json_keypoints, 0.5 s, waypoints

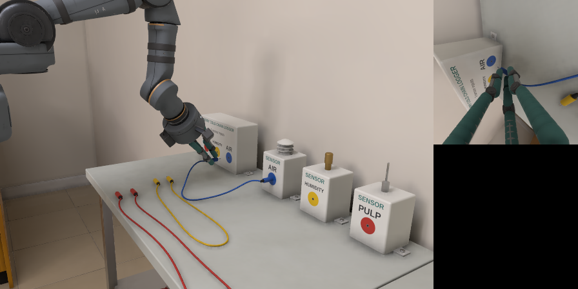R 673 151 58, 63 25 -74, -38 -73 -57, 14. Base. Camera 133 -790 403, 49 83 -27, 86 -51 1
{"arm": {"points": [597.9, 120.5, 145.9, 679.9, 163.2, 67.5, 666.9, 138.1, 47.8]}, "base": [0.0, 0.0, 0.000]}

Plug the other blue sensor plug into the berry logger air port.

{"arm": {"points": [605.8, 122.5, 143.8, 685.7, 158.0, 61.1, 677.8, 143.5, 49.7]}, "base": [0.2, 0.0, 0.000]}
